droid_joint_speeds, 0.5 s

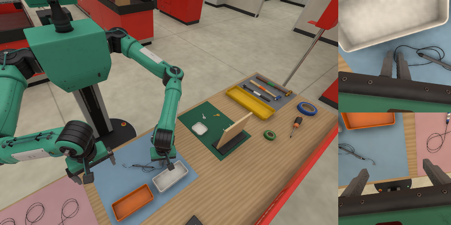R joints 76 23 -57 81 71 -114 49, 677 -146 194, 0 0 -100, 0 -100 0, 110. L joints 78 20 -85 66 -101 85 -161, 719 114 16, 0 0 -100, -46 -89 0, 9. Torso joints 632. Camera 1012 -112 779, -52 44 -73, 60 80 5

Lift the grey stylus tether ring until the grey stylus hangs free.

[0.00, 0.00, 0.00, 0.00, 0.00, 0.00, 0.00, 0.00, 0.00, 0.01, 0.00, 0.02, 0.00, 0.00, 0.01, 0.91, 0.000]
